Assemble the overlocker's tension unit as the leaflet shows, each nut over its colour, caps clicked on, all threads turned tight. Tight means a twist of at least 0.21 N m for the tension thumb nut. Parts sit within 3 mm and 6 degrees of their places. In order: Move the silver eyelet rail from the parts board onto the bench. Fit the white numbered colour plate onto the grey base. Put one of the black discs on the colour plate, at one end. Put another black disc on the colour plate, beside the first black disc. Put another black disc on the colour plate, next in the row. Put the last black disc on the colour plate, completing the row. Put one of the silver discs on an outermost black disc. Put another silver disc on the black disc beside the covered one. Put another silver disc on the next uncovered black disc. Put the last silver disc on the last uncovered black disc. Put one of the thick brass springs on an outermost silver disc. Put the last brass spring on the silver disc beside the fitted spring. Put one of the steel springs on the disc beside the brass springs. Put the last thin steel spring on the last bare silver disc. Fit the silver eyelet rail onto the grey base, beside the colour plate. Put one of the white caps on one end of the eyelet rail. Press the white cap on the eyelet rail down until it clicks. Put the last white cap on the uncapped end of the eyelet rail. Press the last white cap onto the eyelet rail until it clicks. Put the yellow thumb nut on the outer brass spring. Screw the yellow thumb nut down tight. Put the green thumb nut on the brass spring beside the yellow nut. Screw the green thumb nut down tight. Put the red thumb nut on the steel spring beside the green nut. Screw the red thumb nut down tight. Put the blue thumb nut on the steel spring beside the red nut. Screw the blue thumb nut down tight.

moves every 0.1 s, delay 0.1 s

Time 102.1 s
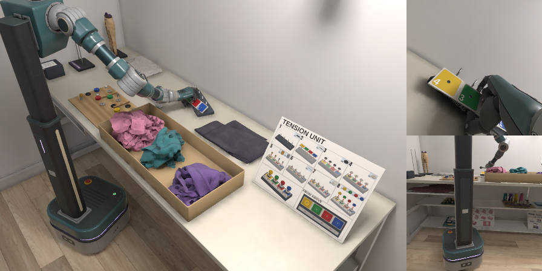C537 R488751662549582531570442542028t516517607i517575607m506545565r490543558l478541552e424675575

R499493500m500500498r500500498l500501499
R499493500
R499492500
R498492500
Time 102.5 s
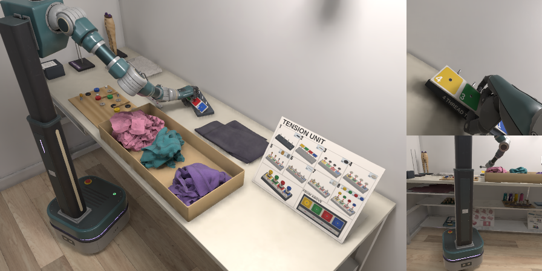C537 R488748662549581531570442542028t517517607i516575607m506545563r490543556l478542551e425674574

R498490500
R498490500
R499490500
R499493500t500508498i501494499
